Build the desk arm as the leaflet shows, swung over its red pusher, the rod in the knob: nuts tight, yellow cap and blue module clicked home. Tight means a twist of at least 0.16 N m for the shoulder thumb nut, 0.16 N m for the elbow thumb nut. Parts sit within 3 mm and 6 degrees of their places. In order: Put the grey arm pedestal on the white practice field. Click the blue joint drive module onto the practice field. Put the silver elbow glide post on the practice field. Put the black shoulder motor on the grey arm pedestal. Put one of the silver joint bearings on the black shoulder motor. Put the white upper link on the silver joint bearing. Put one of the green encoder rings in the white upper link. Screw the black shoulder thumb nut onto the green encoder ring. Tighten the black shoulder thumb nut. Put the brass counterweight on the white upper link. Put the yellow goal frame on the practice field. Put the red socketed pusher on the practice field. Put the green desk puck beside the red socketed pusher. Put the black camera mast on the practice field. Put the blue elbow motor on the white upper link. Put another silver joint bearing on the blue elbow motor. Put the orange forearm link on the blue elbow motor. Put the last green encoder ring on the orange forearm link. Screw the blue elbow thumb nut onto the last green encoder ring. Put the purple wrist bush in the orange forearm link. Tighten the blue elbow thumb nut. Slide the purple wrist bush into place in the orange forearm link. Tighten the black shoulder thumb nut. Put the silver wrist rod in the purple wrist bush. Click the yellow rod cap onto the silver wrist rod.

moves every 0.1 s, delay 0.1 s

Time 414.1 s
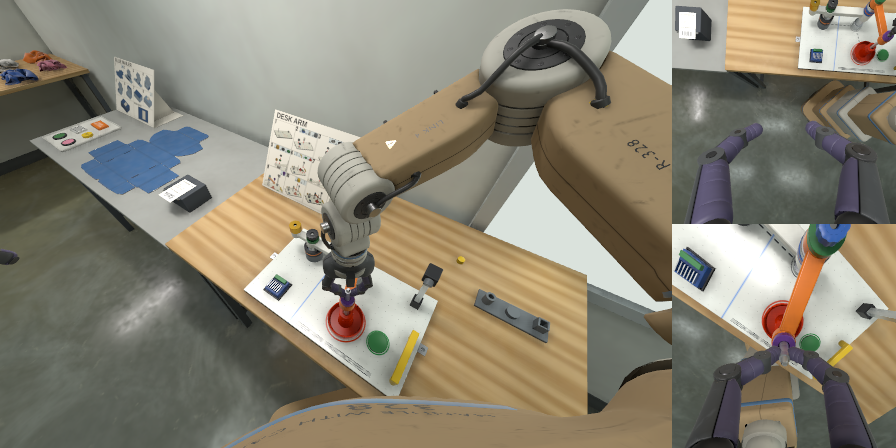C549 R509623306502600501600498504005t500489645i500511646e552522312 L397559292514595527589500453050t500534646i500467647e370503224 E487549

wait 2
R501500499t500514493i500477488
Rt500499500i500499500
Rt500498500i500502500
Rt500496500i500504500
Rt500491500i500510500
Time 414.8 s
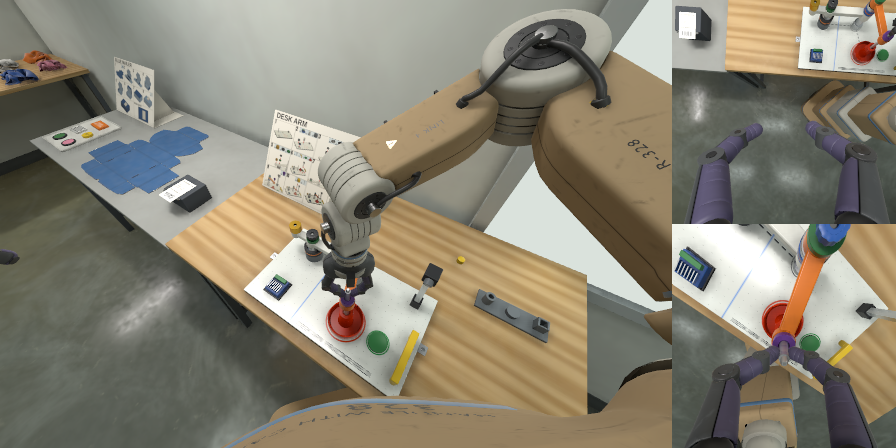C549 R509623306502600501600498504008t500487645i500512646e552522312 L397559292514595527589500453050t500534646i500467647e370503224 E487549

Rt500489500i500511500
Rt500493500i500507500
Rt500498501
R502492499
